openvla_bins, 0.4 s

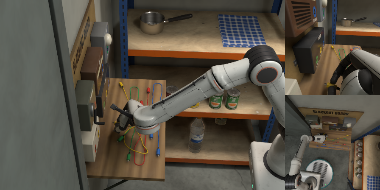R -101 120 1540, -52 52 67, 27 -65 71, 0, tips 24 51 155, 26 79 157, 9 64 89, -14 61 80, -31 59 73. Base. Camera 1160, 1 -76 -65

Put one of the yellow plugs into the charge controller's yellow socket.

111 155 92 149 111 98 1 128 128 128 127 129 128 128 128 128 128 129 127 128 128 128 128 128 128
